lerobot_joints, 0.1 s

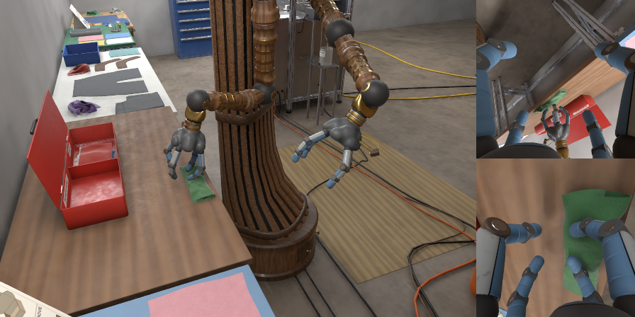R joints 81 -16 22 124 -4 -94 -102, -80 -624 893, -22 -22 -95, 98 -2 -22, 67, tips 0 -44 179, 43 0 179, 0 43 179, -43 0 179. L joints -49 60 -34 26 65 -74 -170, 406 -546 990, -44 -39 -81, 70 -72 -2, 160, tips 0 89 179, 90 0 179, 0 -90 179, -90 0 179. Torso joints 530. Base. Camera 643 -1505 1599, -41 76 -51, 89 46 -3
{"right_j1.pos": 80.7, "right_j2.pos": -15.6, "right_j3.pos": 21.6, "right_j4.pos": 123.7, "right_j5.pos": -4.3, "right_j6.pos": -93.9, "right_j7.pos": -101.7, "right_grip.pos": 34, "right_thumb_x.pos": 0.0, "right_thumb_y.pos": -43.6, "right_thumb_z.pos": 178.9, "right_index_x.pos": 43.0, "right_index_y.pos": -0.2, "right_index_z.pos": 178.8, "right_middle_x.pos": -0.5, "right_middle_y.pos": 43.2, "right_middle_z.pos": 178.8, "right_ring_x.pos": -43.3, "right_ring_y.pos": 0.0, "right_ring_z.pos": 178.7, "left_j1.pos": -49.1, "left_j2.pos": 59.9, "left_j3.pos": -33.7, "left_j4.pos": 25.8, "left_j5.pos": 65.1, "left_j6.pos": -74.4, "left_j7.pos": -169.9, "left_grip.pos": 82, "left_thumb_x.pos": 0.0, "left_thumb_y.pos": 89.4, "left_thumb_z.pos": 178.5, "left_index_x.pos": 89.6, "left_index_y.pos": 0.1, "left_index_z.pos": 178.9, "left_middle_x.pos": 0.0, "left_middle_y.pos": -89.9, "left_middle_z.pos": 178.7, "left_ring_x.pos": -90.1, "left_ring_y.pos": 0.0, "left_ring_z.pos": 179.1, "t1.pos": 530.3, "forward.pos": 0.0, "left.pos": 0.0, "turn_left.pos": 0.0}

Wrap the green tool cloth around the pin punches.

{"right_j1.pos": 80.5, "right_j2.pos": -16.4, "right_j3.pos": 21.1, "right_j4.pos": 124.2, "right_j5.pos": -4.3, "right_j6.pos": -93.7, "right_j7.pos": -101.0, "right_grip.pos": 35, "right_thumb_x.pos": 0.0, "right_thumb_y.pos": -43.8, "right_thumb_z.pos": 179.0, "right_index_x.pos": 44.0, "right_index_y.pos": 0.3, "right_index_z.pos": 179.2, "right_middle_x.pos": 0.0, "right_middle_y.pos": 43.9, "right_middle_z.pos": 179.1, "right_ring_x.pos": -43.7, "right_ring_y.pos": 0.0, "right_ring_z.pos": 178.8, "left_j1.pos": -49.1, "left_j2.pos": 60.0, "left_j3.pos": -33.7, "left_j4.pos": 25.8, "left_j5.pos": 65.1, "left_j6.pos": -74.4, "left_j7.pos": -169.9, "left_grip.pos": 82, "left_thumb_x.pos": 0.0, "left_thumb_y.pos": 89.6, "left_thumb_z.pos": 178.5, "left_index_x.pos": 90.2, "left_index_y.pos": 0.1, "left_index_z.pos": 178.4, "left_middle_x.pos": 0.0, "left_middle_y.pos": -89.4, "left_middle_z.pos": 178.5, "left_ring_x.pos": -90.2, "left_ring_y.pos": 0.0, "left_ring_z.pos": 178.5, "t1.pos": 530.2, "forward.pos": 0.0, "left.pos": 0.0, "turn_left.pos": 0.0}
